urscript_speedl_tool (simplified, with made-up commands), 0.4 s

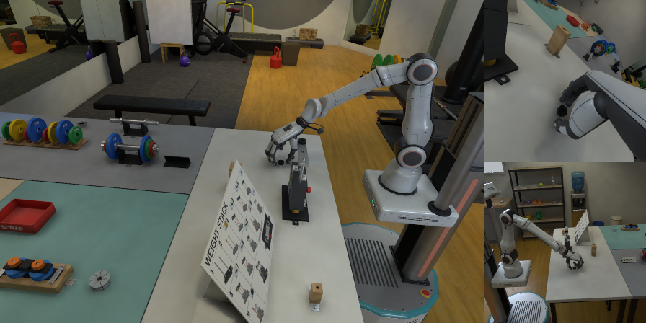R 208 785 1180, -2 100 0, -99 -2 -17, 46, tips 22 33 176, 34 100 178, 9 100 178, -14 57 94, -30 55 85. Base. Camera 807, 1 56 83, 100 -3 0

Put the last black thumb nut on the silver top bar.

speedl(in_tool([0.000, 0.000, 0.001, 0.00, 0.00, 0.00]), a=5)
rq_move(189)
set_thumb([0.000, 0.017, 0.002])
set_index([0.000, -0.012, 0.001])
set_middle([0.000, -0.012, 0.002])
set_ring([0.000, 0.000, 0.000])
set_little([0.000, 0.000, 0.000])
set_base([0.000, 0.000, 0.000])
